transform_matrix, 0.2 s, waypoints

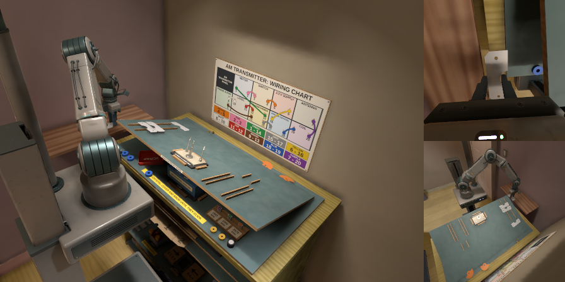R 327 500 940, -1 0 -100, 3 -100 0, 29. Base. Camera -188 -739 1700, 59 59 -56, 73 -68 7
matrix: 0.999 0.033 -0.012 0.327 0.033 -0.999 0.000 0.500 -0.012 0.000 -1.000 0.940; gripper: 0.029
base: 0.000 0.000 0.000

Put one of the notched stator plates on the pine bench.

matrix: 0.999 0.031 -0.010 0.328 0.031 -1.000 0.004 0.500 -0.010 -0.004 -1.000 0.873; gripper: 0.024
